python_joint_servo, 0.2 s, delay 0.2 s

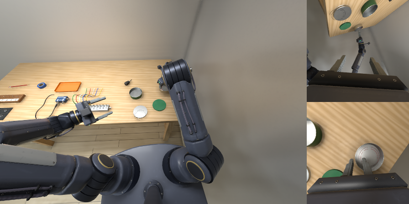R joints -28 62 -46 74 36 45 126, 635 -149 76, 24 11 -96, 55 -83 4, 27. L joints 41 7 0 131 66 72 2, 362 203 255, 50 -84 -22, 80 35 48, 75. Torso joints 514. Camera 44 -7 717, 56 -7 -82, -11 -99 0
right.servo_j([-0.494, 1.084, -0.806, 1.285, 0.635, 0.785, 2.205])
right.gripper.move(0.027)
left.servo_j([0.710, 0.124, -0.004, 2.292, 1.146, 1.254, 0.043])
left.gripper.move(0.075)
torso.move(0.514)

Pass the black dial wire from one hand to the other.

right.servo_j([-0.531, 0.922, -0.747, 1.327, 0.635, 1.041, 2.202])
right.gripper.move(0.028)
left.servo_j([0.530, 0.138, 0.108, 2.390, 1.191, 0.801, -0.024])
left.gripper.move(0.050)
